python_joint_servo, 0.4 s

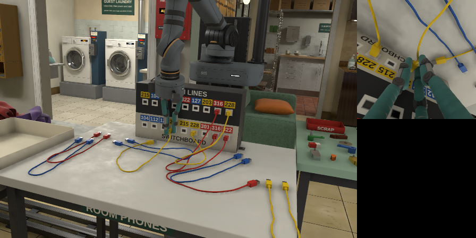R joints -18 40 42 129 -27 22 97, 418 -76 64, -20 -5 -98, 95 -24 -18, 18. Torso joints 853. Base. Camera 1434 292 396, -92 -30 -26, -32 94 5
arm.servo_j([-0.307, 0.695, 0.740, 2.260, -0.474, 0.382, 1.691])
arm.gripper.move(0.018)
torso.move(0.853)
base.move(0.000, 0.000, 0.000)

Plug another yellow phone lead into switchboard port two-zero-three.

arm.servo_j([-0.312, 0.703, 0.752, 2.261, -0.495, 0.380, 1.715])
arm.gripper.move(0.009)
